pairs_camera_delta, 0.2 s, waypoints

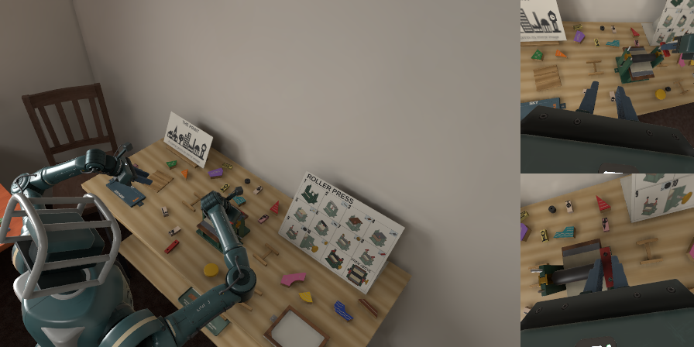R -89 159 1452, 34 31 89, 75 48 -45, 17. L -420 18 1416, 59 30 75, 48 62 -62, 32. Base. Camera 1298, 5 -72 -69

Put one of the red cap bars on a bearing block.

R: position x=+0 y=+4 z=+3 rotation rx=+0.4 ry=-0.3 rz=+0.4 grip=-16 | L: position x=+0 y=+0 z=+0 | base forward=+0 left=+0 turn_left=+0.0
